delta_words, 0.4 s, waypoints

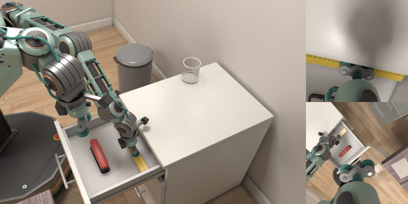R -166 597 488, 8 99 8, 0 8 -100, 40. L -53 1007 694, 13 99 6, 46 -1 -89, 0. Camera 1027, 2 72 70, 100 -3 0

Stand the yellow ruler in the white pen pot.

R left 1 up 1 tipaway 0 L right 9 up 107 away 8 tipnear 3 ccw 3 tipright 4
